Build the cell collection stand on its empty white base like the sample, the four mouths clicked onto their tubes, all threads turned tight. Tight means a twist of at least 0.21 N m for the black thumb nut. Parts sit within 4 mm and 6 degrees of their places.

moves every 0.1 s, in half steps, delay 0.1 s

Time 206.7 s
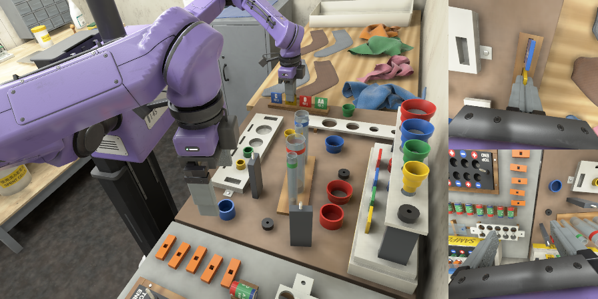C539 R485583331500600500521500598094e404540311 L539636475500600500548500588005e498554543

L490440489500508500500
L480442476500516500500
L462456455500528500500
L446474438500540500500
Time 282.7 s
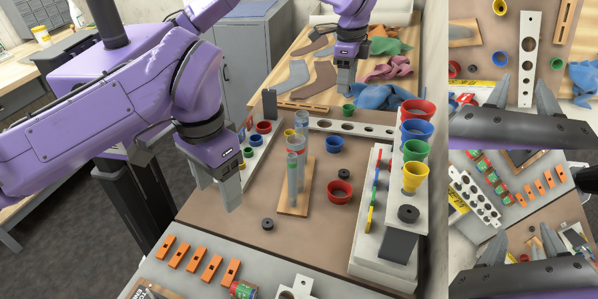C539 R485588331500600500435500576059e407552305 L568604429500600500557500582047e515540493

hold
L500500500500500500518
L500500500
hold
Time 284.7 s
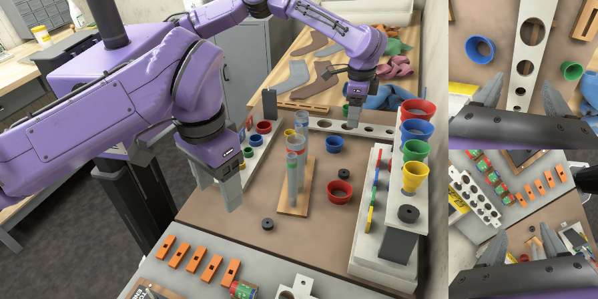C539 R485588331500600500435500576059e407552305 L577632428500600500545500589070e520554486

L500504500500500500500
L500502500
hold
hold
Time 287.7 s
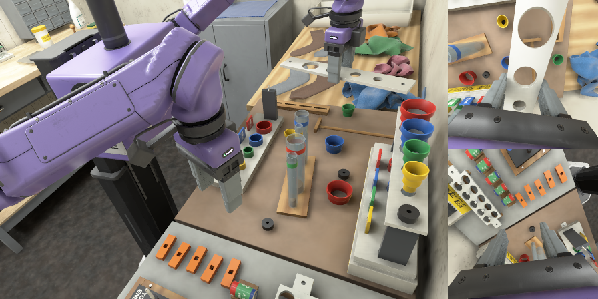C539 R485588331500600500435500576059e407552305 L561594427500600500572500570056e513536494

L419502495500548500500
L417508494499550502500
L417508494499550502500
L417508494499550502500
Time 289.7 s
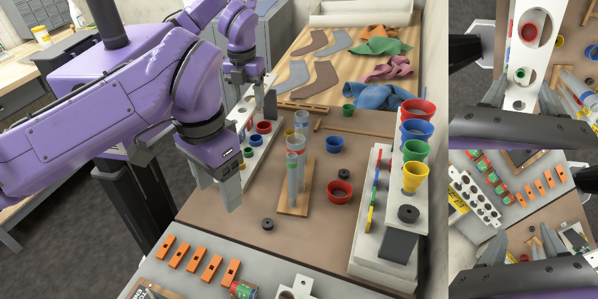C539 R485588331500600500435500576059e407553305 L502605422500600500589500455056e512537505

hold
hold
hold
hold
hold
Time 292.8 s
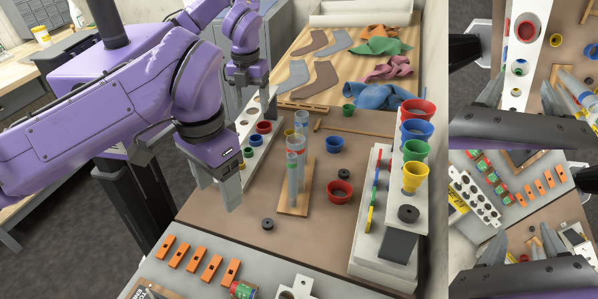C539 R485588331500600500435500576059e407552305 L505604420500600500589500454066e513538504

L611466424500500500476e513508429
L622478417500500500500e514516417
L626486416e513524406
L626492416e508530399
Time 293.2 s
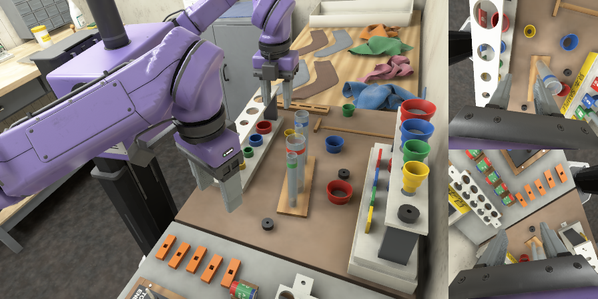C539 R485588331500600500435500576059e407552305 L522598408499600500589501455042e514538494

L624500417e506538394
L616508421e500544390
L601534432
L581570445
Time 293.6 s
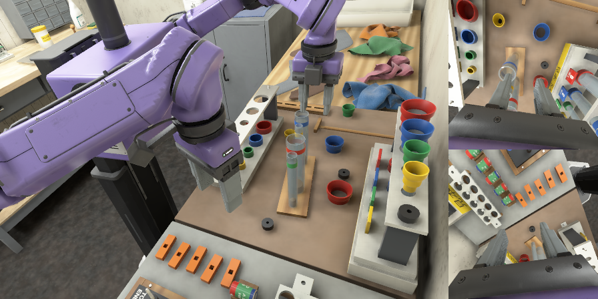C539 R485588331500600500435500576059e407552305 L542598395498600500589502454042e516544477

L563606459
L552628466
L545638473e503588451
L537638477
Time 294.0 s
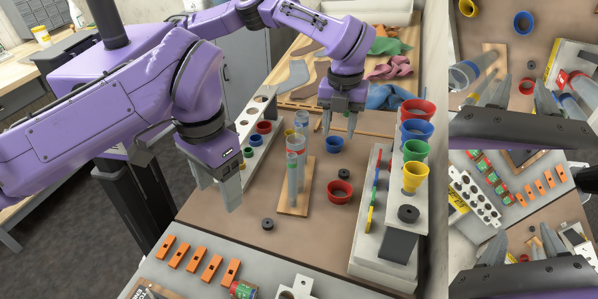C539 R485588331500600500435500576059e407552305 L552614388499600500589501455042e515554464

L526622482
L515596490
L505564495
L502536499
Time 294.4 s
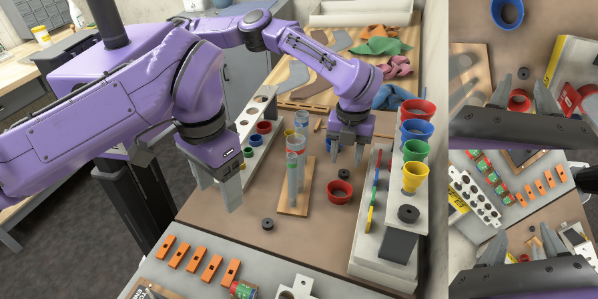C539 R485588331500600500435500576059e407552305 L556633385499600500589501455042e515567458

hold
hold
hold
hold
L498518501
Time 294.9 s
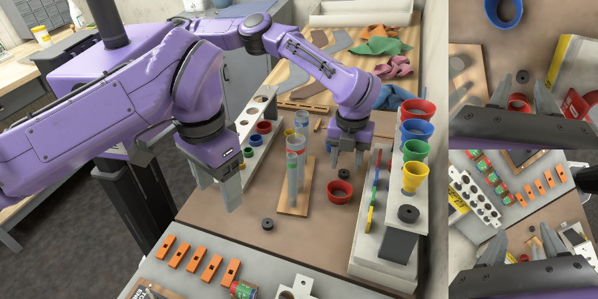C539 R485588331500600500435500576059e407552305 L557636385499600500589500455042e514569457

L498536501
L498546501
L500540500
L500526500
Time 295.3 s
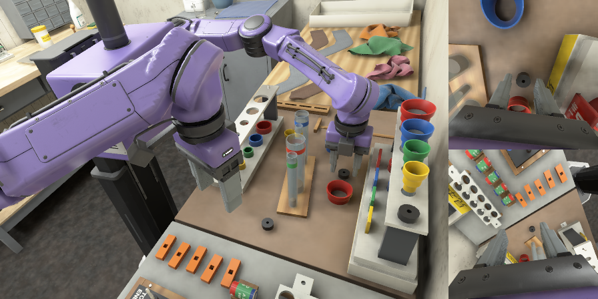C539 R485588331500600500435500576059e407552305 L556640385499600500589500455042e514571457

L500512500501502498500
hold
L499500502500500500480
L500500500
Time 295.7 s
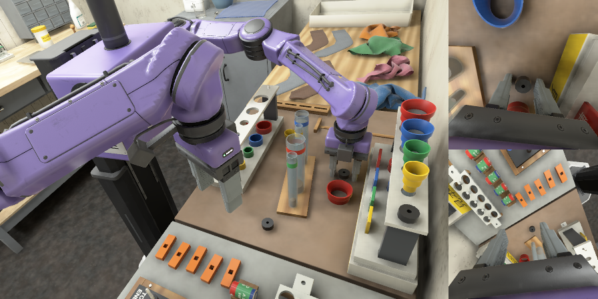C539 R485588331500600500435500576059e407552305 L556643385500600500589500454042e514572456

hold
L500500500
hold
L500500500500500500494
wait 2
L499466504
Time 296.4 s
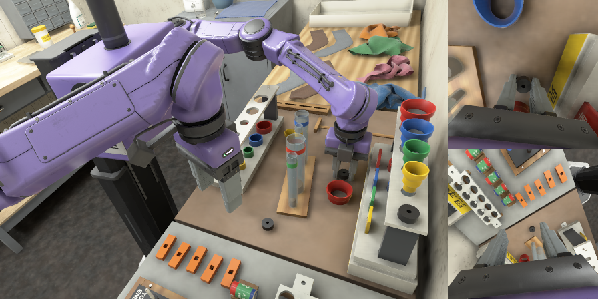C539 R485588331500600500435500576059e407552305 L556643385500600500589500454027e514572456

L495432511
L486396529e522436556
L473382547
L466374563
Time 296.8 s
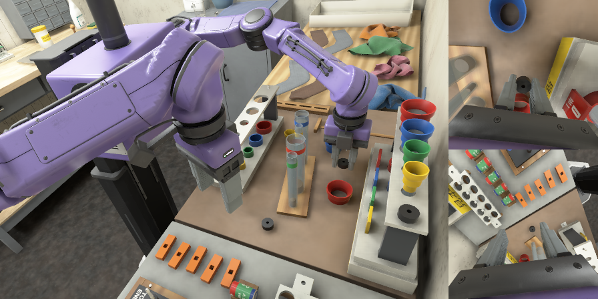C539 R485588330500600501435500576059e407552305 L555633387500600500589500454027e516567460

L462372571
L459378574e504420592
L456388579e497428595
L448414594e496442609
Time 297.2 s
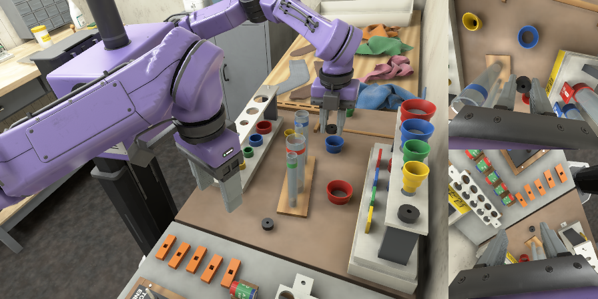C539 R485588331500600501435500576059e407552305 L549612398500600499589499454027e518553475

L441440613e490450624
L433462625e485466635
L429474632e477476639
L427478634e469486639
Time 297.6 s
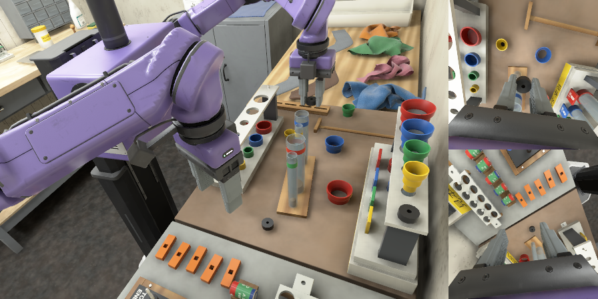C539 R485588331500600501435500576059e407552305 L540602416501600499589499454027e517544494

L427480634e461496637
L427482634
L427482632
L432486621
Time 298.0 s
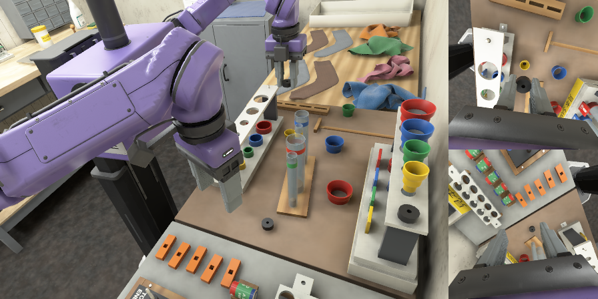C539 R485588331500600501435500576059e407552305 L528599437501600499589499454027e511543517

L440494606
L456514577
L473532549
L487542524
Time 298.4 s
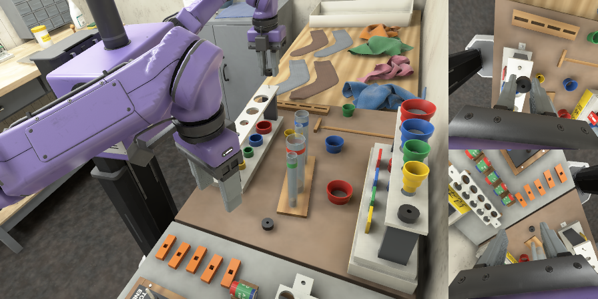C539 R485588331500600500435500576059e407552305 L519599454500600499589499454027e502546535

L495540509
L499528502
hold
hold
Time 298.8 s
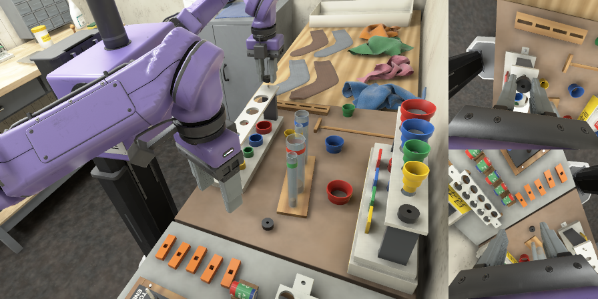C539 R485588331500600500435500576059e407552305 L519605456500600500589500454027e501549538

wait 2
L500502500
L502504501
L502508501
L502510501
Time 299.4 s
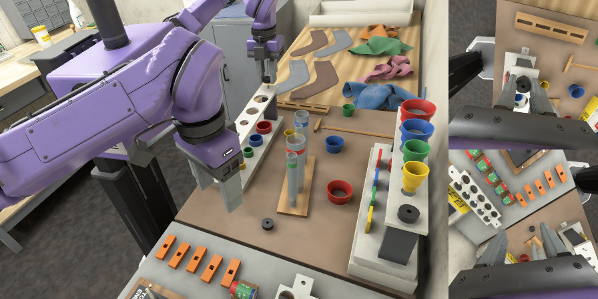C539 R485588331500600500435500576059e407552305 L519605456500600500589500454027e501550538

L502512501e504510501
L500512500e504512501
L500512500
L500512500
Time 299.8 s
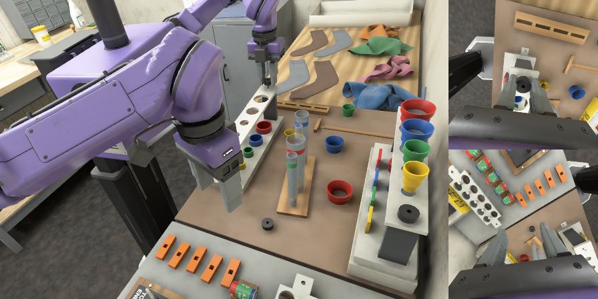C539 R485588331500600500435500576059e407552305 L519607456500600500589500454027e502551538

L500510500
hold
hold
hold
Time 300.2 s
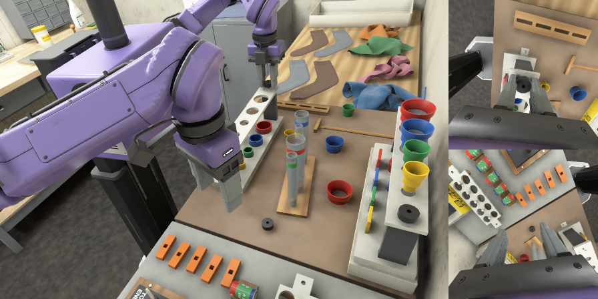C539 R485588331500600500435500576059e407553305 L519609456500600500589500454027e502552538

R513526514500498500483
R525552530500496500500
R539584548500492500500
R547600558500490500500
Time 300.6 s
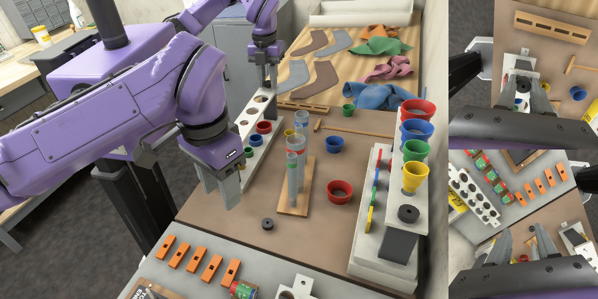C539 R486591332500600500434500575042e409552305 L519609456500600500589500454027e502552538

R551612563500490500500
R553616566501490498500
R555618566501490498500e584512510
R553616566501490498500e586516513
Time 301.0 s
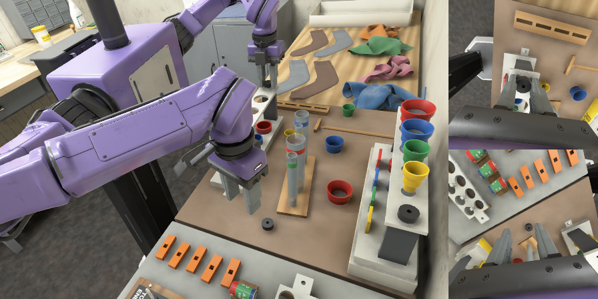C539 R494608342499600500430500572042e419552306 L519609456500600500589500454027e502552538

R547614558501490498500e581526513
R537608547
R523592531
R512570516502498499500
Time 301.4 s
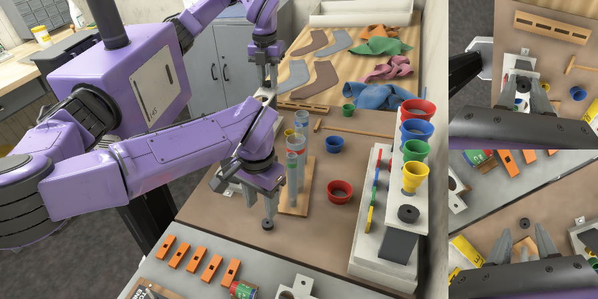C539 R502626351500600500426500568042e432555308 L519609456500600500589500454027e502552538

R505542505
hold
hold
hold
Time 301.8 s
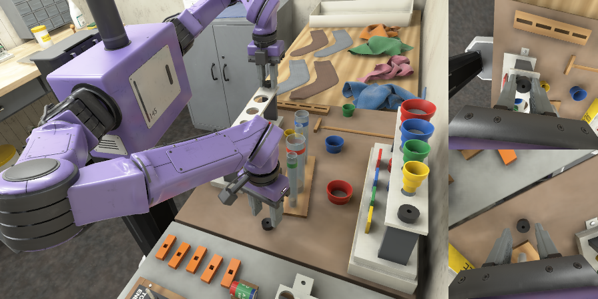C539 R504635353500600501426499567042e436558309 L519609456500600500589500454027e502552538

hold
R500520500498500499500
R500536500
R500546500
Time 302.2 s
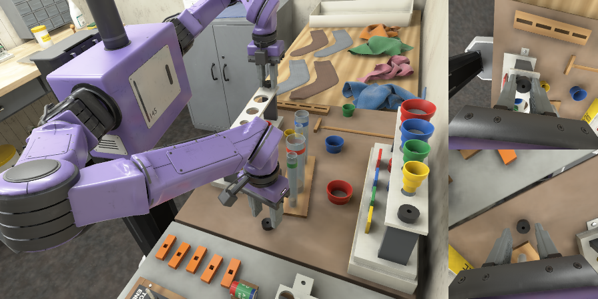C539 R504637353500600500426500567042e436558309 L519609456500600500589500454027e502552538

R500540500
R500526500
hold
R500504500
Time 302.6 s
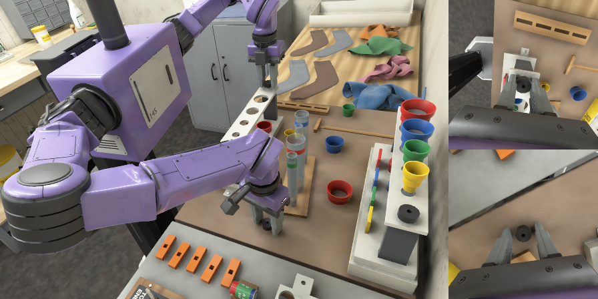C539 R504643353500600500426500567042e438560309 L519609456500600500589500454027e502552538

R500502500500500500479
hold
hold
hold
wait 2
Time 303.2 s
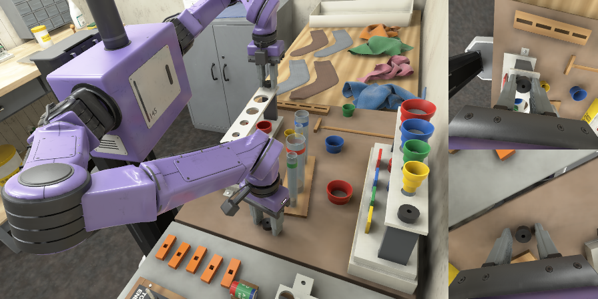C539 R504643353500600500426500567038e438560309 L519609456500600500589500454027e502552538

hold
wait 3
R499468504e492494498
R495436511e486480498
R485404531e485464502
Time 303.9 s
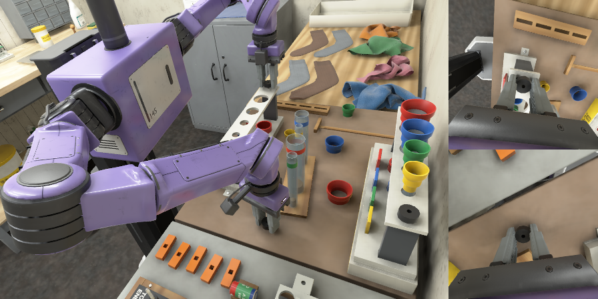C539 R503641354500600500426500567027e438560309 L519609456500600500589500454027e502552538

R473392553e488450507
R462388571e492442514
R457388582e495440517
R454390585
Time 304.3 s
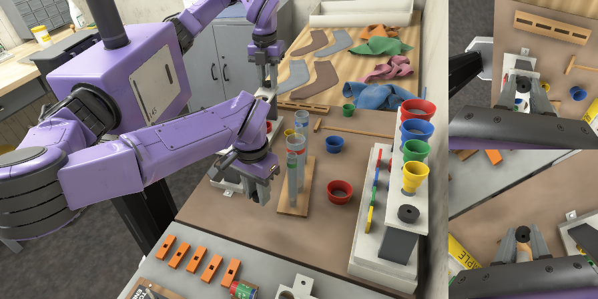C539 R499624362501600500426501567027e435553310 L519609456500600500589500454027e502552538

R454392587
R450400592
R449412596
R453430591
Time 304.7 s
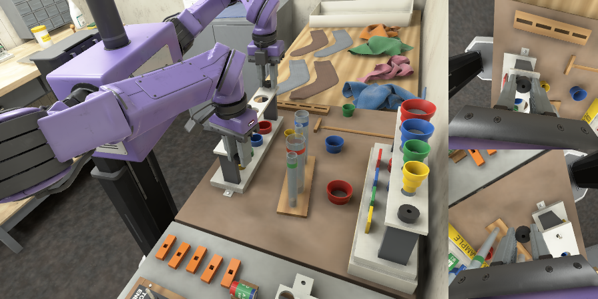C539 R492607376501600500426501567027e435542314 L519609456500600500589500454027e502552538

R458452578e512456534
R471484554e515478523
R481514534e518496511
R491530516e516506502
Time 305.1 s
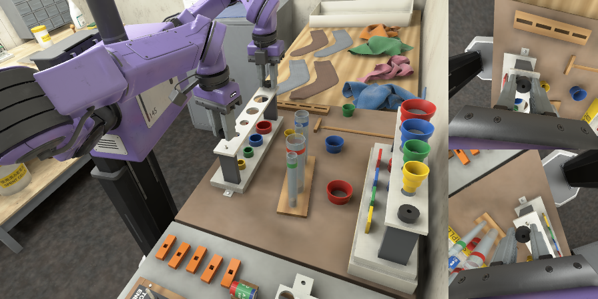C539 R485600388500600499426501567027e437534320 L519609456500600500589500454027e502552538

R496534507e515510500
R499526502
hold
hold
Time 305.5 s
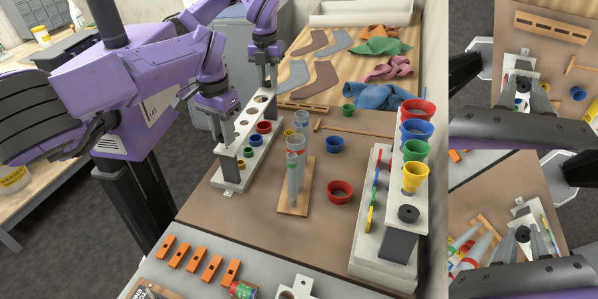C539 R485605389500600500426500567027e439535320 L519609456500600500589500454027e502552538

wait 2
R500500500
R500504500
R500508500
R500510500
R500512500
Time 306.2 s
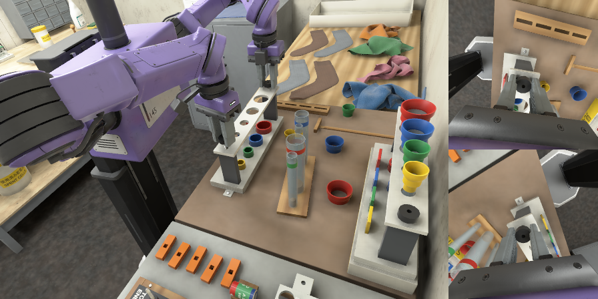C539 R485606389500600500426500567027e439535320 L519609456500600500589500454027e502552538

R500512500
R500514500
R500514500
hold
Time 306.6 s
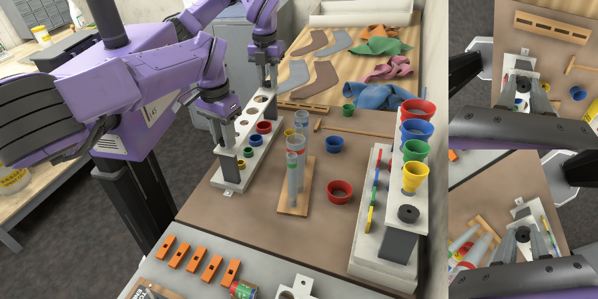C539 R485608389500600500426500567027e440536320 L519609456500600500589500454027e502552538

R500506500
hold
hold
R500502500501500498511 L500502500500500500510
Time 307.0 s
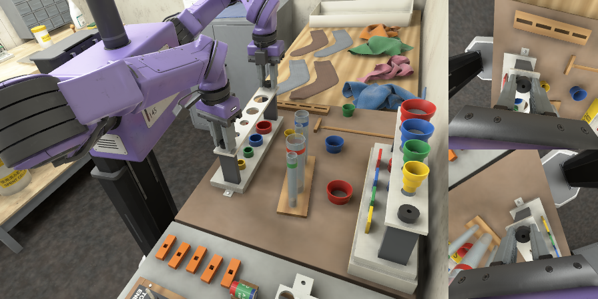C539 R485609389500600500426500567027e440536320 L519609456500600500589500454027e502552538

hold
hold
hold
hold
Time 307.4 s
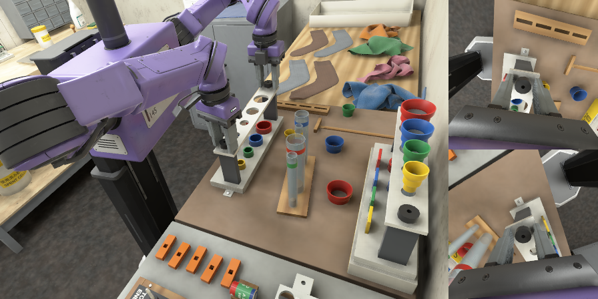C539 R485609389501600500426500567038e440537320 L519609456500600500589500454037e502552538

R500498500
R502496501499492502500 L502498501500494500500
R502496501499458502500 L502498499500458500500
R502498501500416500500e512534487 L501500498500418500500
R500500500500384500500 L501500498500386500500
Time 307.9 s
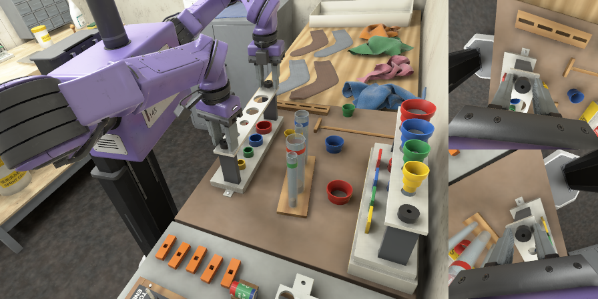C539 R485609389500600500419500558038e440537320 L519609456500600500593500464037e502551538

R501500498500370500500e516552479 L498500499500372500500e491476495
R501500498500366500500 L500498500500366500500
R500500500500366500500e514552485 L499500502500366500500e491474495
R500500500500366500500 L500500500500364500500
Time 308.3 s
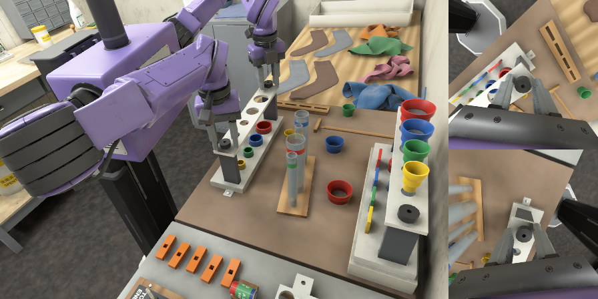C539 R485609389500600500400500491038e443544317 L519609455500600500594500534037e501547537

R500500500500366500500 L500500500500366500500e489472493
R500500500500366500500 L500500500500366500500
R500500500500364500500e515550492 L500500500500366500500
R500500500500364500500 L500500500500366500500
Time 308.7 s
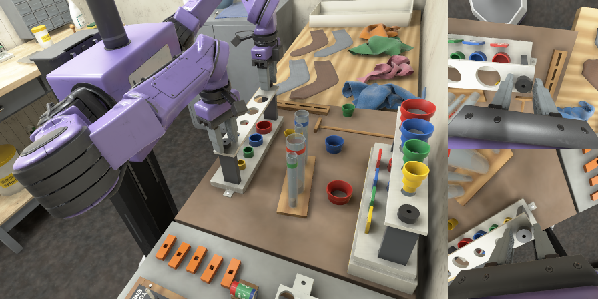C539 R485609389500600500434500425038e445552315 L519609455500600500546500589037e499543536

R500500500500364500500 L500500500500366500500e482462489
R500502500500366500500 L500498500500366500500
R500502500500366500500e513550497 L500498500500364500500e481460487
R500500500500366500500 L500498500500364500500
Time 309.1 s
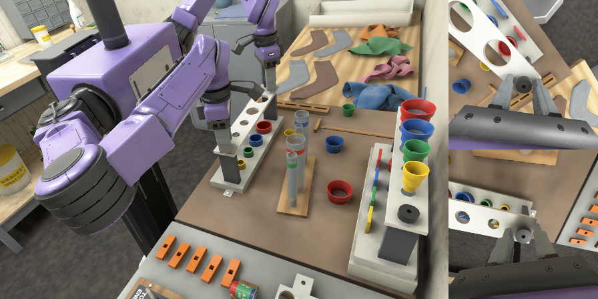C539 R485609389500600500504500400038e447559314 L519609455500600500472500596037e496536534

R500500500500364500500e512554501 L500500500500364500500e477454479
R500500500500364500500 L500500500500366500500
R498500499500364500500 L500500500500374500500e470452473
R498500499500364500500 L500500500500408500500
